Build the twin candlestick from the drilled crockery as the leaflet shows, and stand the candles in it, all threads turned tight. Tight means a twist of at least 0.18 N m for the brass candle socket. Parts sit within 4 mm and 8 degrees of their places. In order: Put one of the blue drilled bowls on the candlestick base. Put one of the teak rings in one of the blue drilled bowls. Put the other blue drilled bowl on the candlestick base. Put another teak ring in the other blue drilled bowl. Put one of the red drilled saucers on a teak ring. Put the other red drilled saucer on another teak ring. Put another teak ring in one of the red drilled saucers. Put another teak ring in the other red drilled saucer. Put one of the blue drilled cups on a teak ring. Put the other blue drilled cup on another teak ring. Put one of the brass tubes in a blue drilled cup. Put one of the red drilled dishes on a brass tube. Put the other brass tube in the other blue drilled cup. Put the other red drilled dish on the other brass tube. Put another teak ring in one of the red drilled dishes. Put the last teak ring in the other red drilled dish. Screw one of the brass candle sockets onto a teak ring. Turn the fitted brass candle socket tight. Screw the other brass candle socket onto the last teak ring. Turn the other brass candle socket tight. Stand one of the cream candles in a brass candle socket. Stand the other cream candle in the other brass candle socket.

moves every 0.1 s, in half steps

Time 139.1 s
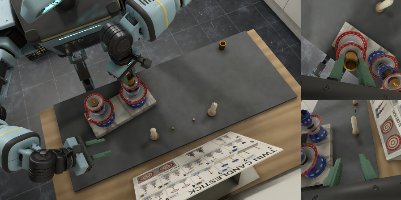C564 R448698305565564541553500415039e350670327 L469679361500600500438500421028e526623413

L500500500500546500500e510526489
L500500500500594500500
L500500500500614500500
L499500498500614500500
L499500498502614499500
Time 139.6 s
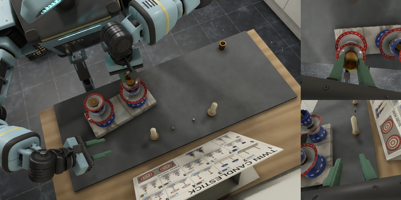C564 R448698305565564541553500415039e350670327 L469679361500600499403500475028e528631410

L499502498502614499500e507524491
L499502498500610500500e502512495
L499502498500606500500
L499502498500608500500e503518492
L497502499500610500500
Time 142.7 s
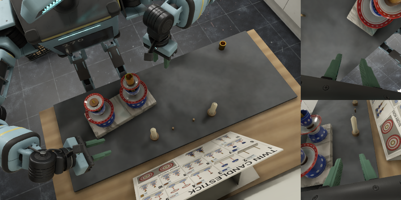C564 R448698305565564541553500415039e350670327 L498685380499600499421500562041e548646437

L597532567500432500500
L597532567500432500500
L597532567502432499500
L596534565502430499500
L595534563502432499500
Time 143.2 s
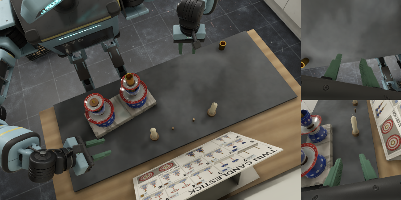C564 R448698305565564541553500415039e350670327 L526694400499600500400499496041e552658468

L596536565501432497504
L596538565501432497500
L595538563502432499500
L594538561500432500500
Re500498500 L594540560499432498500e475528557
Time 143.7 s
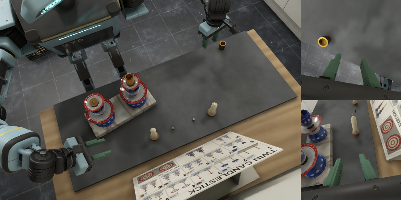C564 R448698305565564541553500415039e350670327 L551705417499600500422499437045e546667490

L587542554501438497500e480522544
L576542543502446499500e484516529
L556536528502458499500
L536526513499472498500
L518516505499486498500
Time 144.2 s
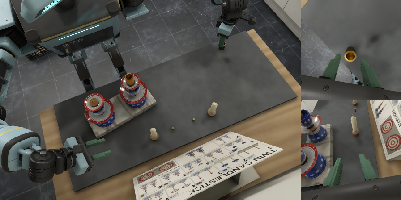C564 R448698305565564541553500415039e350669327 L567714426499600500453500412045e542671497

hold
hold
hold
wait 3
L499498498
hold
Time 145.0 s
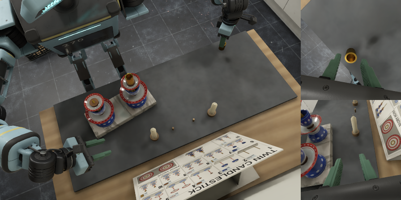C564 R448698305565564541553500415039e350669327 L567714425500600500454500411045e542671497

hold
hold
L500512500
L500526500
L500532500
L500528500
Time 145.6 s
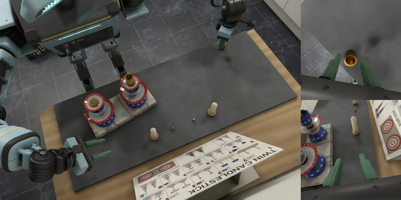C564 R448698305565564541553500415039e350669327 L567718425500600500454500411045e542671498

L500520500
L500512500
L500506500
hold
hold
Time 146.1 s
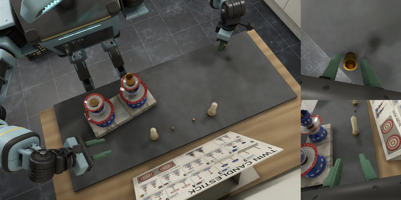C564 R448698305565564541553500415039e350669327 L567721425500600500454500411045e542671498

L500500500500500500460
L500500500500500500460
L500502500500500500463
hold
hold
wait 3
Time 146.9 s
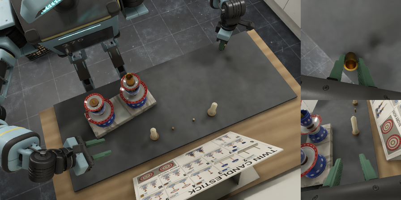C564 R448698305565564541553500415039e350669327 L567721425500600500454500411028e542671498

L500486500
L496470500
L477448497
L452434495
L425428487e504504489
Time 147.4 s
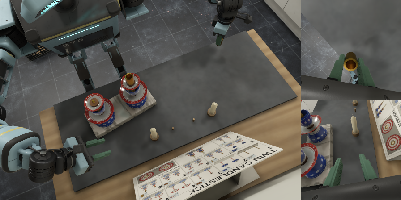C564 R448698305565564541553500415039e350669327 L560710425500600500454500411028e542670498

L406428480
L399432474
L394438467
L394444461
L394448457501498502500
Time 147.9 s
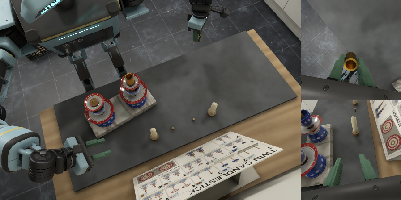C564 R448698305565564541553500415039e350669327 L533693416501600500454500411028e547666489

L392452453501494502500
L392456451499492503500
L390460448498490501500e514440398
L391462445498488501500e502428388
L393466440501488502500
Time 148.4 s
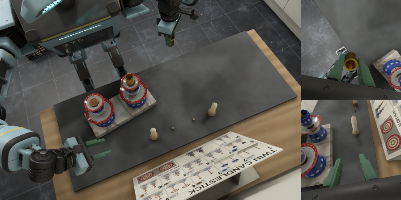C564 R448698305565564541553500415039e350669327 L504682403501600500461500408028e551652463

L391470436501488502500
L393472433499488503500
L394474433499490503500e453436381
L393478429499494503500e440440382
L394482426498496501500e432448388
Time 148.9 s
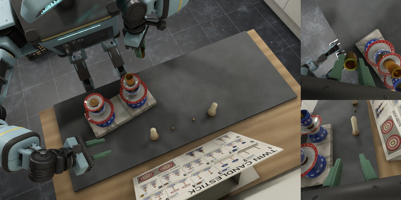C564 R448698305565564541553500415039e350669327 L476675385500600501469501405028e541634430

L397484423e423458394
L399486424e418466402
L400490421e414474409
L401494417e409480415
L405496413
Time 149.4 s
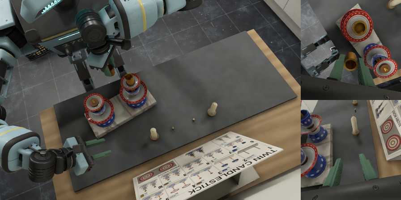C564 R448698305565564541553500415039e350669327 L453672367500600500470501405028e519626404

L407500412
L418502416
L432504423
L455504437
L476504454
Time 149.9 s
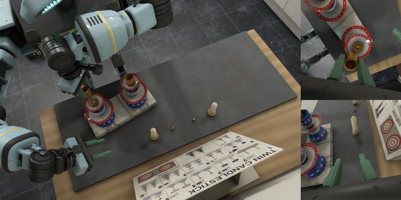C564 R448698305565564541553500415039e350669327 L433673345500600500470501405028e497627389

L491502475
L498500490500500500500
hold
hold
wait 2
L501500502
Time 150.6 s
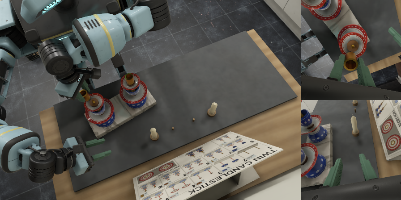C564 R448698305565564541553500415039e350669327 L432673343500600500470500405028e494627388

hold
hold
L500500500
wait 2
L511500495
L521500493
L525500491
